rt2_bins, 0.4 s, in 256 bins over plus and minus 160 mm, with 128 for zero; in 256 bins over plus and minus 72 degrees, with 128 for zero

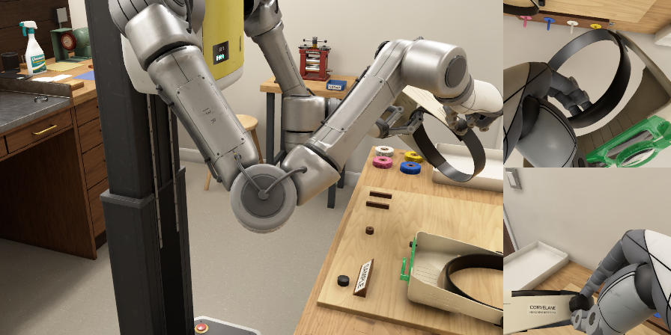R 625 -4 1152, -15 60 -79, 93 36 9, 7, tips 16 34 134, 17 66 136, 7 49 67, -11 46 60. L 503 109 1152, 65 61 45, -73 34 59, 66, tips 12 -9 134, 26 -90 135, 8 -93 135, -11 -47 60. Base. Camera 571 -1009 1466, -33 85 -40, 93 36 0

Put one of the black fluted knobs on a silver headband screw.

0 128 130 128 88 181 56 255 128 128 128 128 128 128 128 128 128 128 128 128 128 129 128 128 128 128 128 128 127 128 128 128 128 128 128 128 128 128 128 128 128 128
